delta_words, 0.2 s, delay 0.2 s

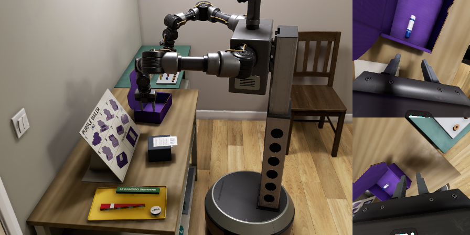R -106 820 2033, -20 98 -9, 69 20 70, 26. L -196 901 1649, 2 97 22, 99 1 -15, 55. Base. Camera 1015, -2 50 86, 100 5 0

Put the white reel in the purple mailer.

R up 1 L right 14 near 125 tipaway 1 ccw 8 B500500500
